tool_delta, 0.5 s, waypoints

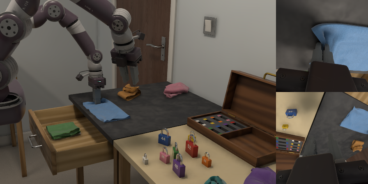R -20 310 1089, 16 94 29, -88 0 48, 29. L -190 529 1455, 4 100 -7, 46 -8 -88, 6. Base. Camera 1363, 1 31 95, 100 -2 0

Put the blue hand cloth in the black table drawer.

R500500500 L498518446498500500494 B500500500
